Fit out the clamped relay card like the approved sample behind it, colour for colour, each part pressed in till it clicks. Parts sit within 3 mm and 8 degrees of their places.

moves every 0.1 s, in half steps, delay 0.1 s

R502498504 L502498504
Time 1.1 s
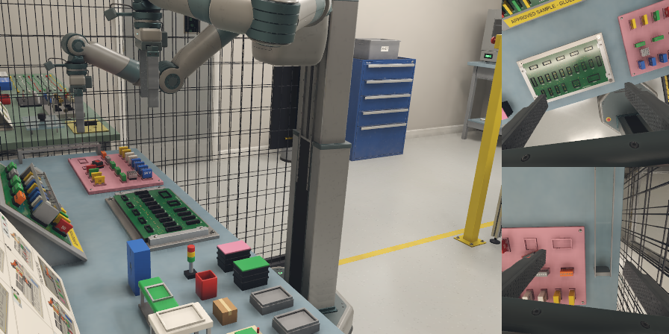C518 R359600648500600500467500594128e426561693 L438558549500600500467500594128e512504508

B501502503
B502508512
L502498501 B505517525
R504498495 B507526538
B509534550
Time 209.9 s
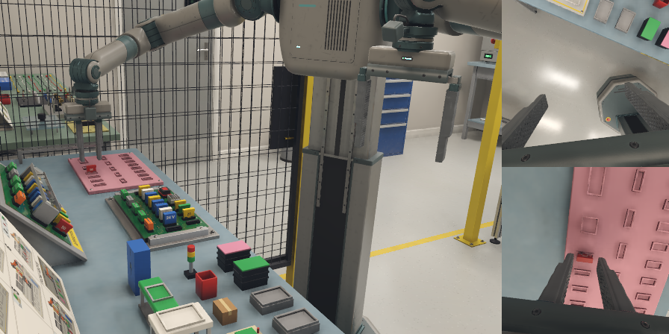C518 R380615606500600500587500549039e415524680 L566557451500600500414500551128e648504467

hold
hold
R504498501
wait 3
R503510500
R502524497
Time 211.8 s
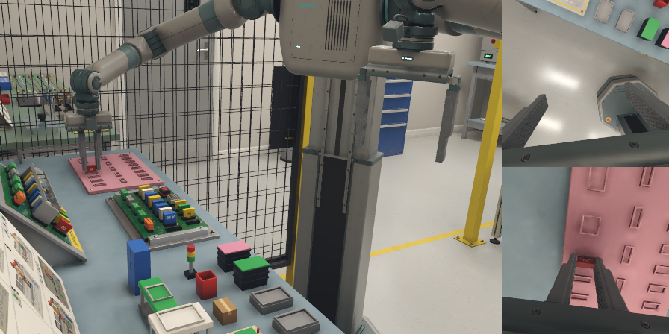C518 R381623605500600500587500549028e417530678 L566557451500600500414500551128e648504467

R503492502
R503470502
R506442495
R522424469
R540424438
R560444410
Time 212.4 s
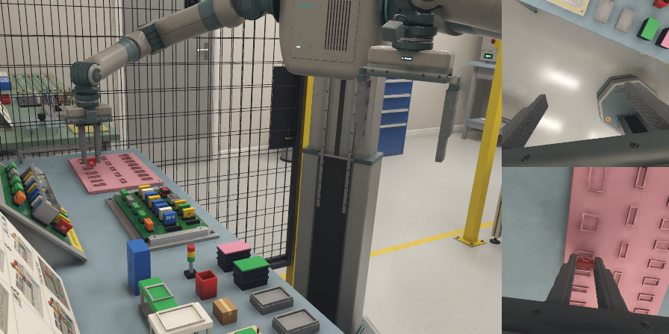C518 R381616604500600500587500549028e415525679 L566557452500600500414500551128e648504467

R569466394
R578486386498500499500
R579494387
R584498391
R586498392
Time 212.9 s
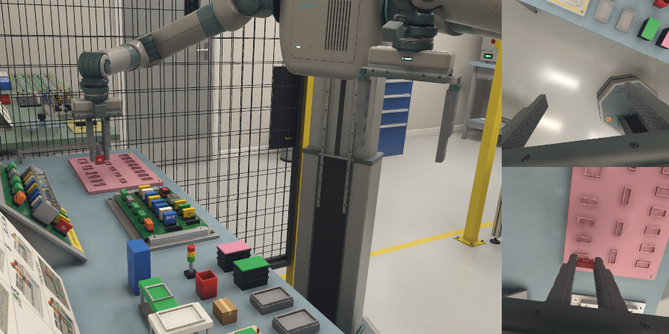C518 R396608582500600500587500548028e414538665 L566558451500600500414500551128e648504467

R589498394
R591498395
R594498398
R594498400
R598498403
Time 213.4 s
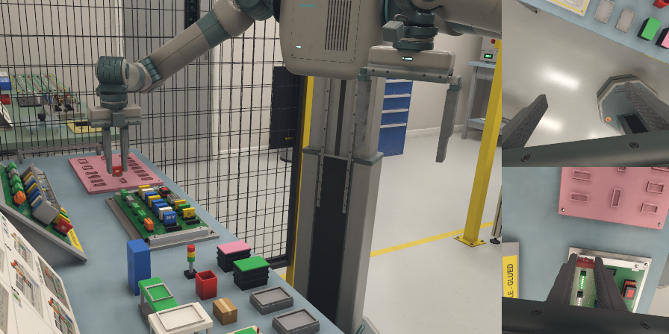C518 R415608558500600500588500548028e418555642 L566558451500600500414500551128e648504467

R600498407e533546386
R603498409e538540387
R603498412e544536388
R607498414e550536390
R609498418e556534392
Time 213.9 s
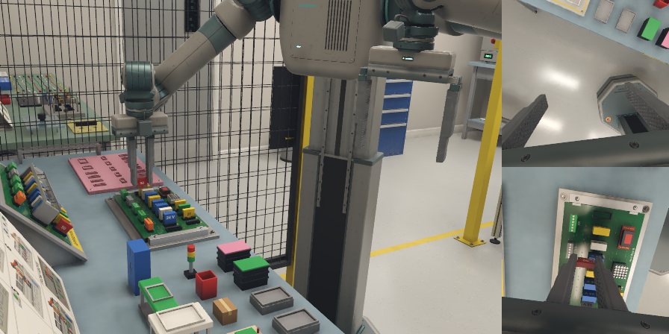C518 R436608537500600500587500548028e425566618 L566557451500600500414500551128e648504467

R612498420e557528393
R612500423e558522399
R610512429e566522409
R601524435e571528426
R572540458
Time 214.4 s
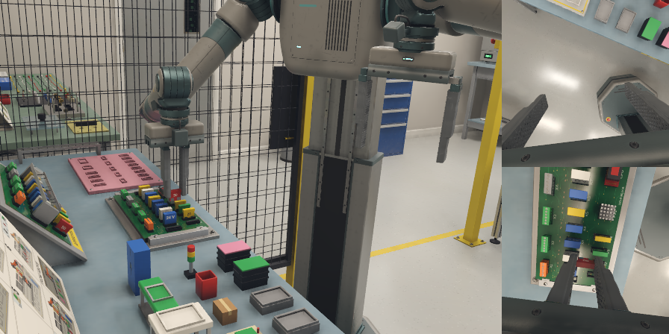C518 R460609520500600500587500548028e438572596 L566558451500600500414500551128e649504467

R540546479
R514536498
hold
hold
hold
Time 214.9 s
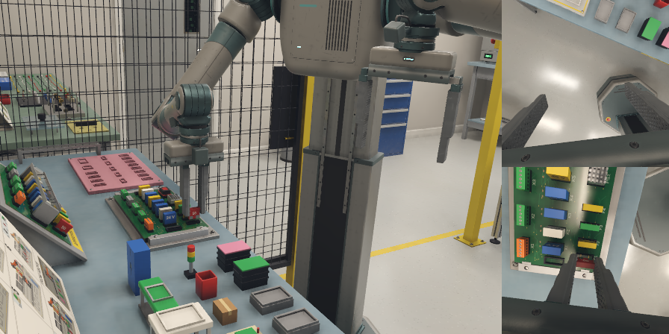C518 R470617514500600500587500548028e446576591 L566558451500600500414500551128e648504467

R499498502
hold
hold
R496498502
R495498504
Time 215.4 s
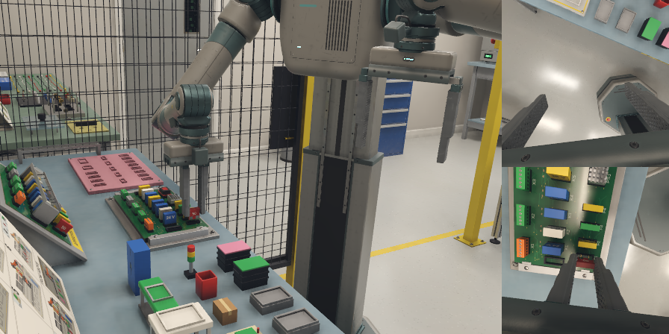C518 R470617514500600500587500548028e446576591 L566558451500600500414500551128e649504467

hold
R498498503
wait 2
R500504503
R500510503
R502518504
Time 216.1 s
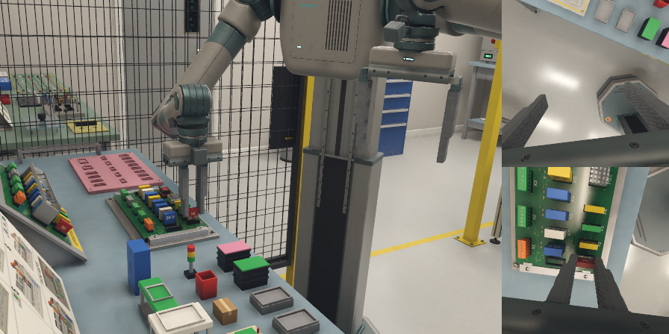C518 R469617514500600500588500548028e446576592 L566558451500600500414500551128e649504467

R501524506
R500528507
R500528507
R500526510
R499524509
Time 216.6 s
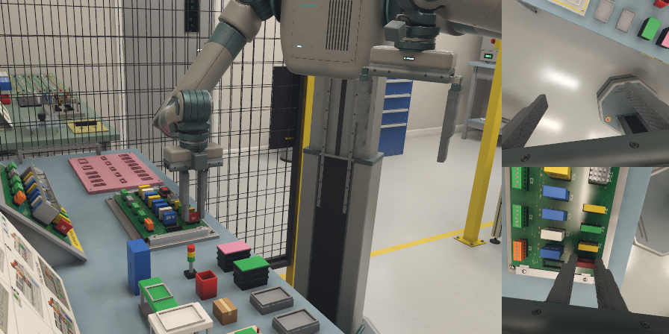C518 R470620514500600499587501548028e447577593 L567557452500600500414500551128e649504467

R500510507503500500500
R500494503
R500490503
hold
hold
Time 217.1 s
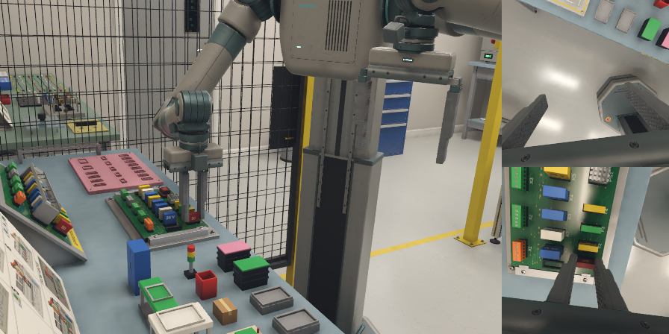C518 R470620514500600500587500548028e447577593 L566558451500600500414500551128e648504467

hold
hold
R500498503500500500500
hold
hold
hold
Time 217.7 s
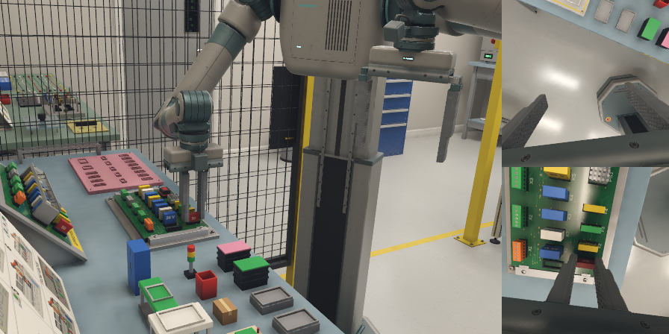C518 R470620514499600500588501548028e447577593 L566558451500600500414500551128e649504467

hold
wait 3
R499498502500500500510
R499498502500500500508
hold
hold
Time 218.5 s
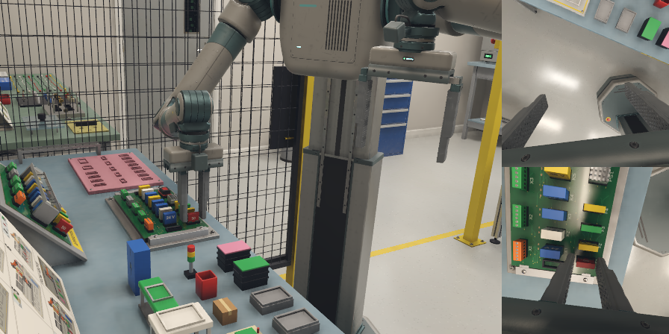C518 R470620514499600500587501548036e447577593 L566558451500600500414500551128e649504467

hold
R499478504500498500500
R498444506500494500500e481480482
R488410513500484500500e446452479
R473392530501474498500e409422486
R452394549501468498500e390410509
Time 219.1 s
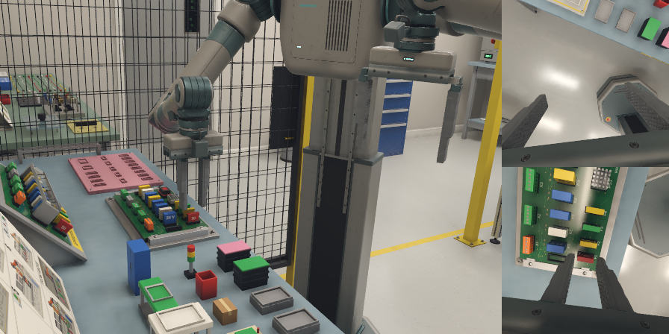C518 R469610515499600499585501553036e444574591 L566558451500600500414500551128e649504467

R436404568501466498514e388408535
R424422581501464498500e382398560
R417438591501462498500e379382582
R411454596503464500500e390384601
R408470599501464498500e416404617
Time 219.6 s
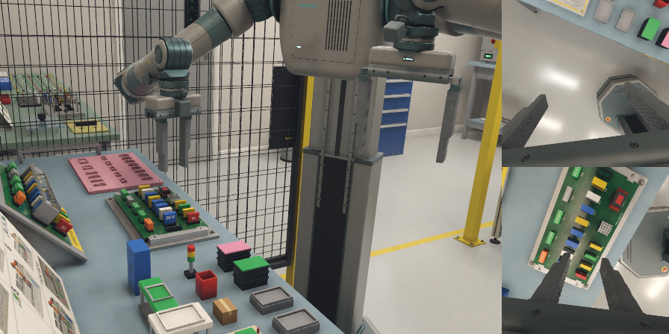C518 R454593530499600499568501574050e419554599 L566558451500600500414500551128e649504467

R407482601501464498500
R407492601501464498500
R407496601501464498500
R409498602503464500500
R407498601500464500500
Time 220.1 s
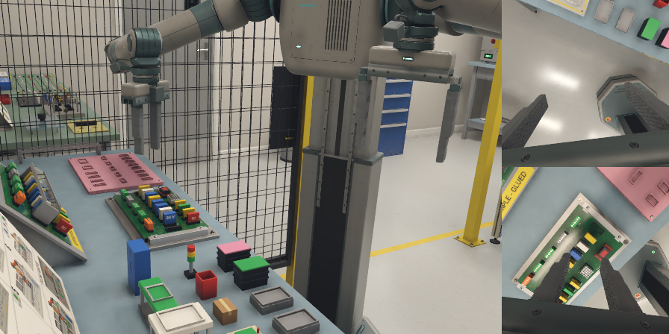C518 R434590551500600500545500589050e405536627 L566558451500600500414500551128e649504467

R410498600500464500500
R410498600500464500500
R410496600502464501500
R410498600502464501500
R410498600500464500500
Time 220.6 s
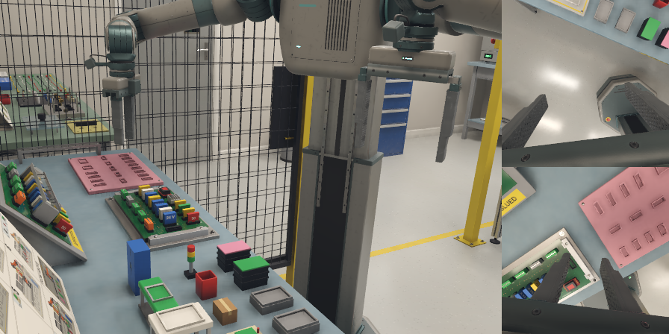C518 R414590572500600500519500598050e403518654 L566557452500600500414500551128e649504467

R412498602500464500500
R412496602500464500500
R412496602499464502500
R412498602499464502500
R413498603502464501500
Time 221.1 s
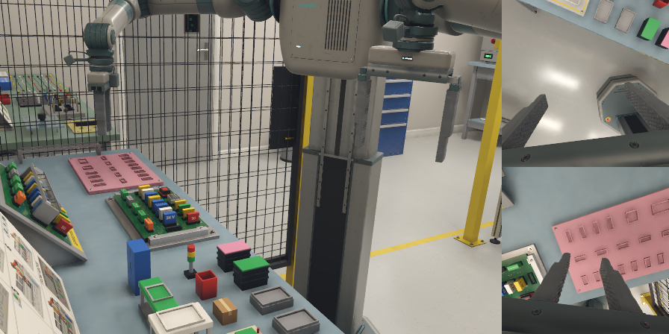C518 R392590596500600500489500599050e407493675 L566557452500600500414500551128e648504467

R413498603502464501500
R416496602502464501500
R415498604499462502500
R417496605499464502500
R417496605500464500500
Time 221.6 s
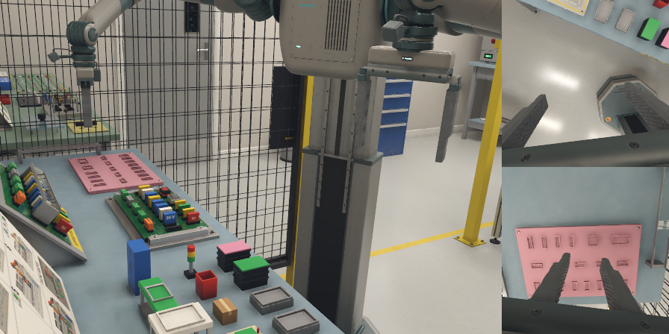C518 R375590616500600500465500594050e411481681 L566557451500600500414500551128e648504467

R418496606502472501500
R420498607
R421498609
R425498606
R437496597
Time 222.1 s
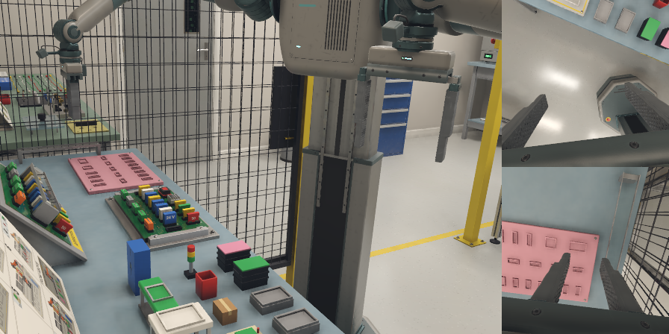C518 R357590639500600500451500587050e413476683 L566557451500600500414500551128e648504467

R450496580
R469496554
R486498527
hold
hold
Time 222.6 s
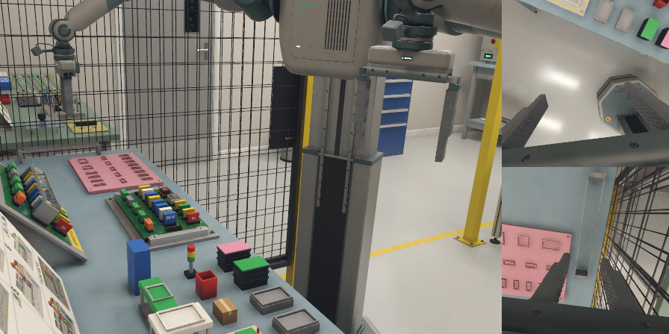C518 R348590652500600500451500587050e413477684 L566557452500600500414500551128e648504467

hold
hold
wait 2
R507496500
hold
hold
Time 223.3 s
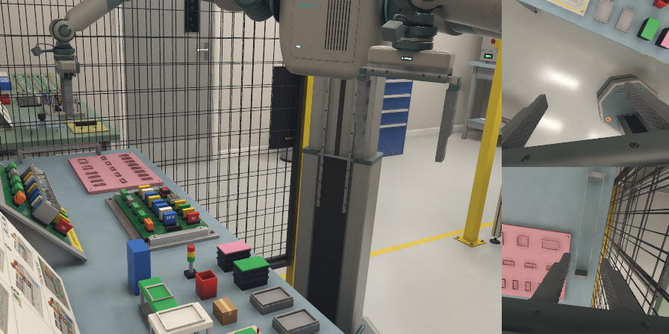C518 R348590652500600500451500587050e414477684 L566557452500600500414500551128e648504467

hold
hold
R486516492
R468538482
R461576479
R464604481
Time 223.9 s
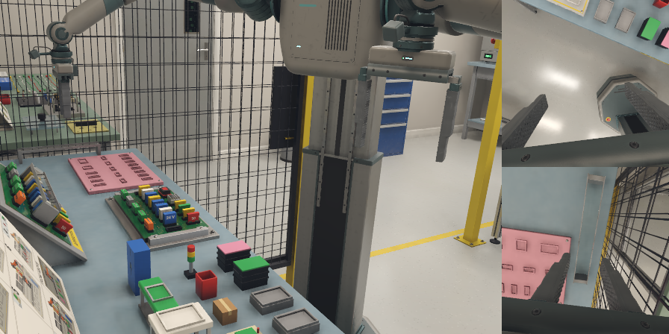C518 R345593651500600500451500587050e412480682 L566557452500600500414500551128e648504467

R477622488
R487622493
R496598499
R502570501
R502536501
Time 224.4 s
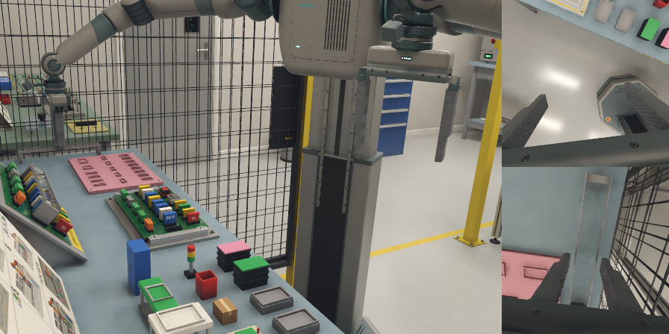C518 R341619648500600500452500587050e407503673 L566557452500600500414500551128e648504467

R502514501499500502500
hold
R502496501500500500460
R504496501500500500460
R503496500500500500460
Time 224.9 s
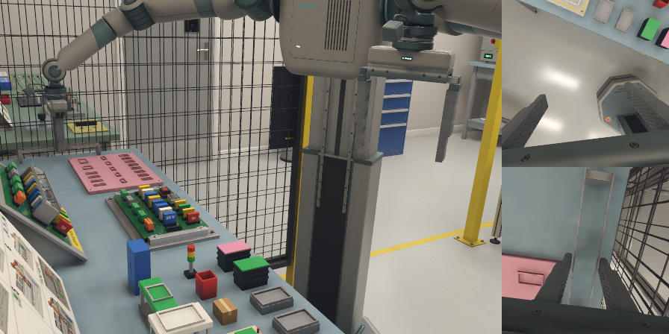C518 R340621648500600500451500587038e407505672 L566557452500600500414500551128e648504467

R503498502500500500490
R502492501500500500490
R504470501500504500490
R509444494500508500500
R525420476500518500500
R547412452500526500500
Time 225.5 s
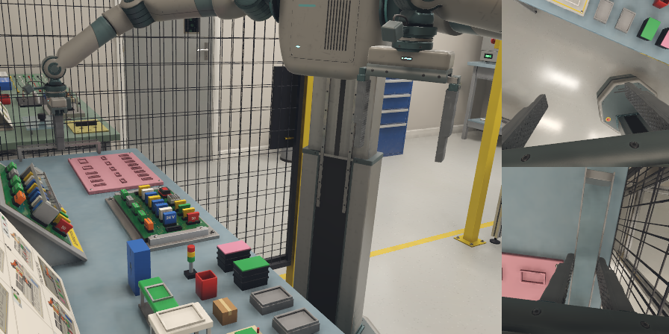C518 R341618648500600500453500588037e407502673 L566557452500600500414500551128e648504467

R566424429500534500500
R579444414500536500500
R586470405498536499500
R590486400498536499500
R592494401498536499500
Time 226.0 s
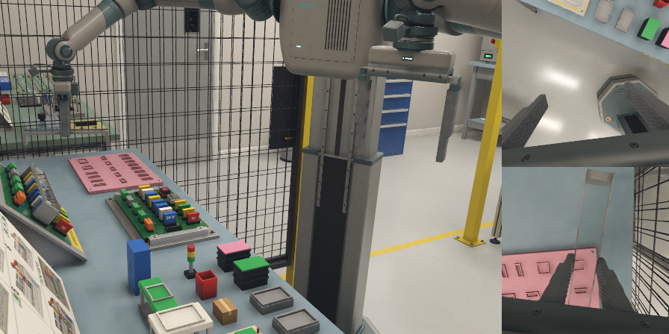C518 R354604634499600500475499597037e409489678 L566557452500600500414500551128e648504467

R592496401498538499500
R593496402498538499500
R592498401498538499500
R592498401498536499500
R592498401498536499500
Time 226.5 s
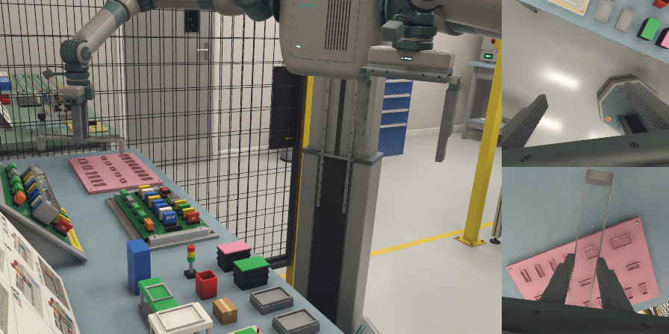C518 R373603612499600500503500600037e408492677 L566557452500600500414500551128e648504467

R592498401498536499500
R592498401500536500500
R592498401500538500500e484574444
R590498400500538500500e484574437
R590498400498538499500
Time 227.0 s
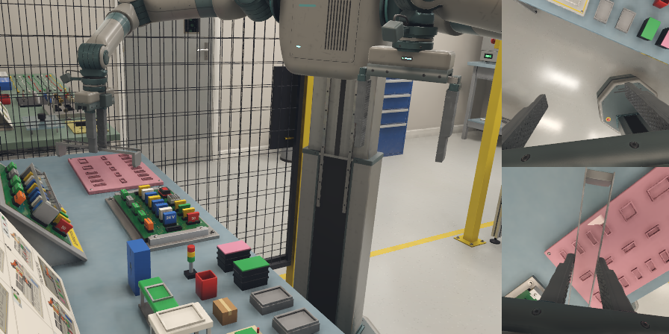C518 R392603590499600500530500595037e405505669 L566557451500600500414500551128e648504467

R592498401498536499500
R590498402498536499500
R590496402500536500500
R590496402500536500500
R592498401500536500500
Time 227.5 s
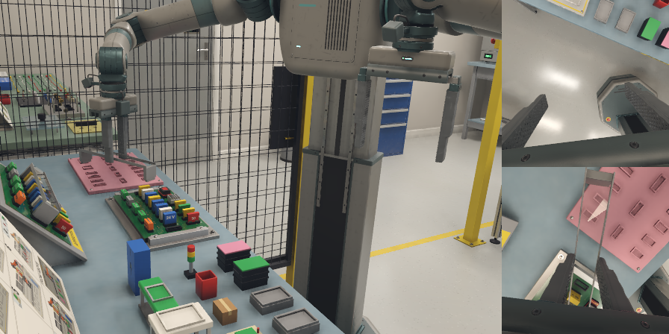C518 R412603568500600500556500583037e403522652 L566557451500600500414500551128e648504467

R592498401500536500500
R592498401500536500500e518570380
R590498402499536502500
R589500404497536500500
R583510409497534500500e565604389
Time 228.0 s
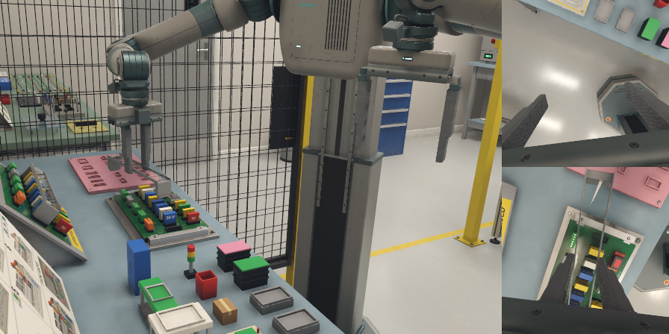C518 R431603546500600500576500565037e406538628 L566557451500600500414500551128e648504467

R573522420498530499500e597636407
R549540449500520500500e593622444
R524548480
R504538501
hold
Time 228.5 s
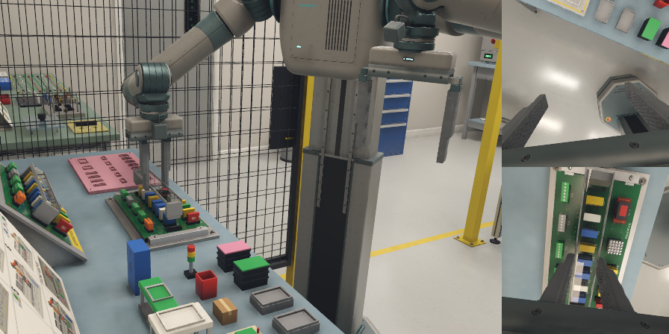C518 R445609531500600500587500549037e421560611 L566558451500600500414500551128e649504467

hold
hold
R500498500
hold
R499504502501500498500
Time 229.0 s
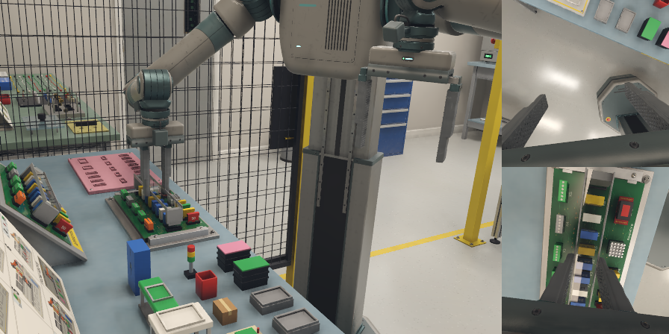C518 R445612531499600500587501549037e422561612 L566558451500600500414500551128e649504467

R499512502
R499520504
R499526504
R500530507
R501534508
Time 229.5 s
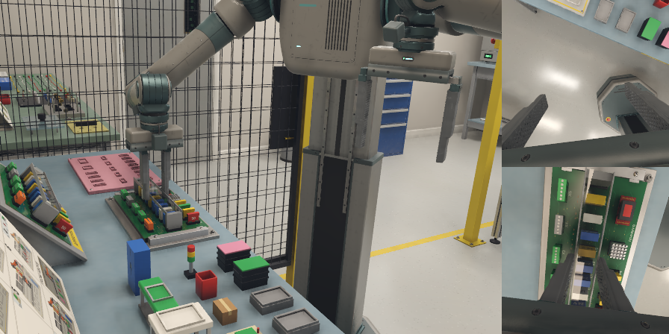C518 R444615532500600500587500549037e423562612 L566558451500600500414500551128e649504467

R501536508
R500530507
R499514504
R499498502
R500494500
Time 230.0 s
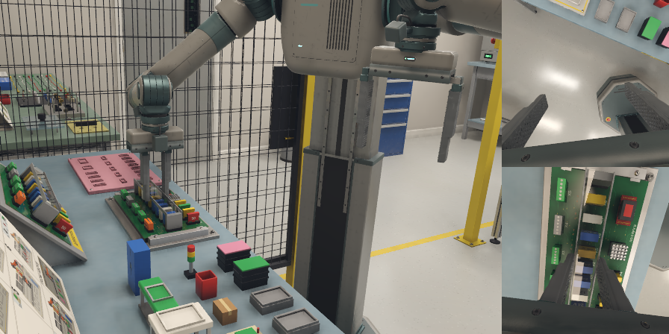C518 R444615532499600500587501549037e423562613 L567558452500600500414500551128e648504467

hold
hold
hold
hold
R500498503500500500500
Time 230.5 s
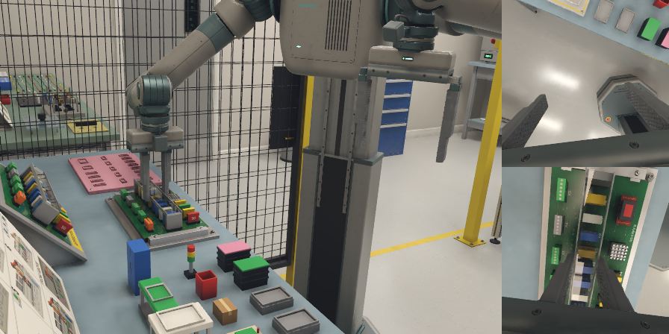C518 R444615532499600500587501549037e423563613 L566557451500600500414500551128e648504467

hold
hold
hold
R502498501500500500516
hold
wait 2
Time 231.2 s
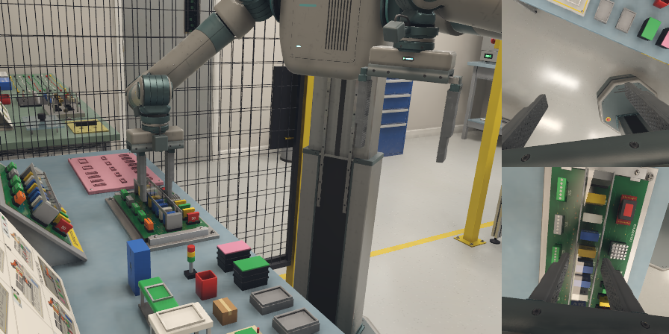C518 R445615531499600500587501549053e423563613 L566558451500600500414500551128e649504467

R500498503
R500474503501500498500
R498444503501500498540
R491412516501500498540
R482396532500500500540
R470398555500500500536e470470528
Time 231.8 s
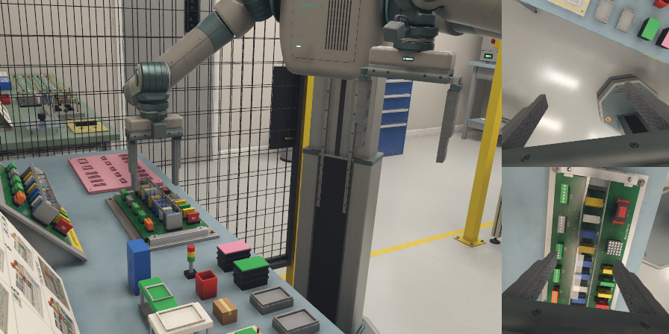C518 R444605533500600500587500549102e422561611 L566558451500600500414500551128e649504467

R460410575e469468549
R450430592e462458576
R446448602e452438596
R449468594e453428599
R459480577e458426588
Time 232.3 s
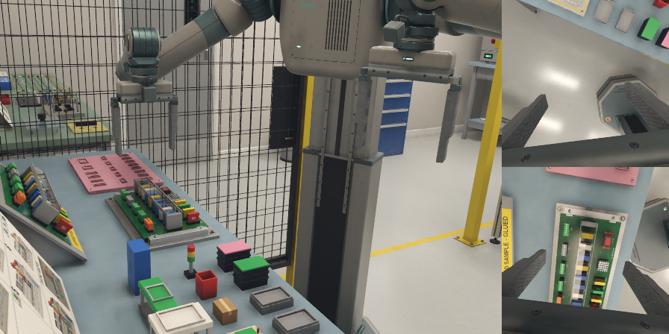C518 R434589550500600499587500549128e414552624 L566558451500600500414500551128e649504467

R475490548e473446557
R488496526
hold
hold
hold
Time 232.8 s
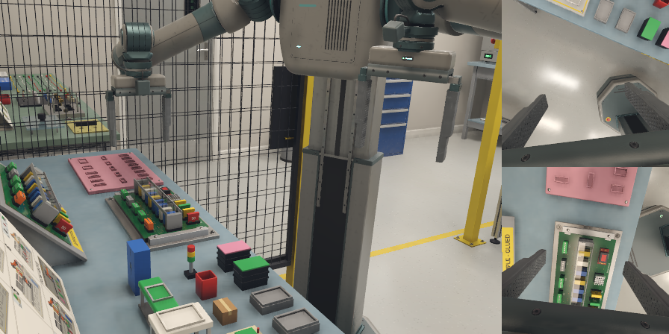C518 R430587558500600500587500549128e408541637 L566558451500600500414500551128e648504467

hold
hold
hold
R500500503
hold
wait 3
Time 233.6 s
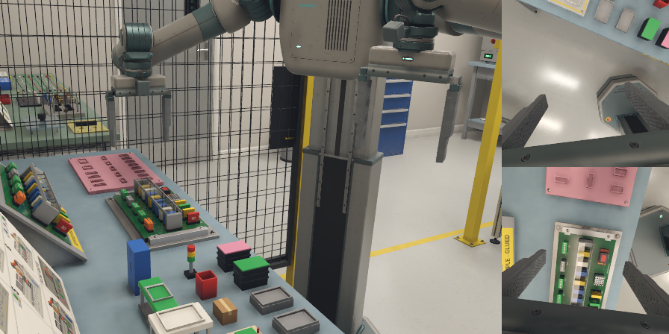C518 R430587558500600500587500549128e408541637 L566558451500600500414500551128e648504467

hold
hold
hold
hold
hold
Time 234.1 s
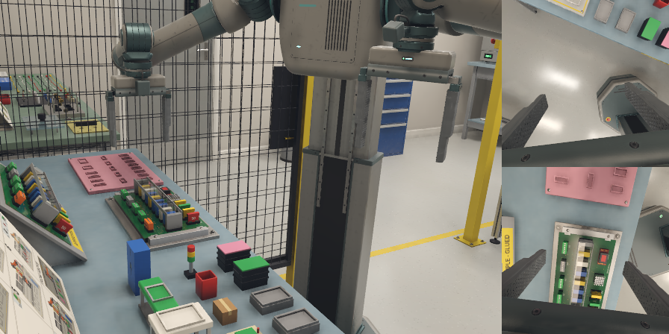C518 R430587558500600500587500549128e408541637 L566558451500600500414500551128e648504467

hold
hold
hold
hold
hold
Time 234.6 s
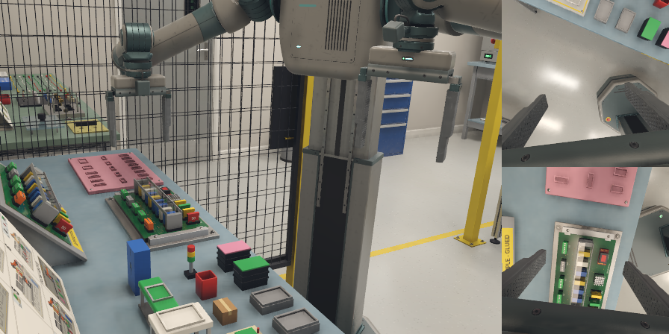C518 R430587558500600500587500549128e408541637 L566558451500600500414500551128e648504467

done
